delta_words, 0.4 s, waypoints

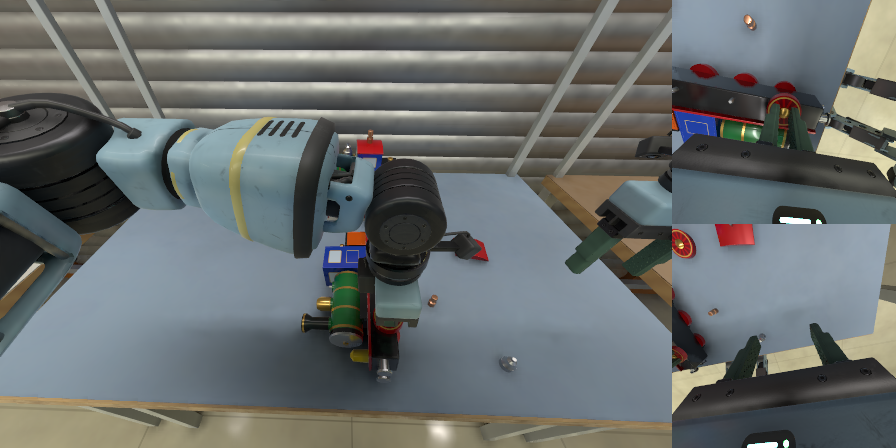R 375 267 203, -1 100 0, 100 1 -4, 70. L 82 352 175, 9 100 -1, -9 0 -100, 14. Base. Camera 446, 0 69 73, 100 0 0

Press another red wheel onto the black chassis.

R up 1 open 1 L up 2 tipaway 0 close 14 B500500500
